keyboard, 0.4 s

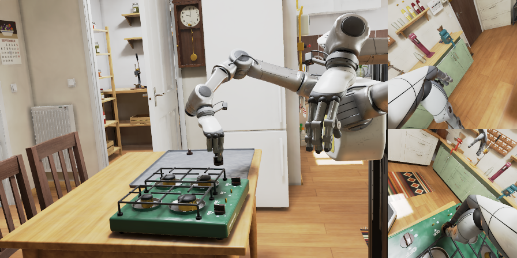R 58 354 1359, 2 100 1, 21 1 -98, 0, tips 17 41 134, 17 62 135, 7 49 68, -11 47 60. L 258 189 812, 0 100 1, 60 -1 80, 104, tips 9 10 133, 25 -112 135, 6 -113 135, -11 -113 131. Base. Camera 539, -1 18 98, 100 8 0

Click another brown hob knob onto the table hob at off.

R> d8 f38 s81 e21
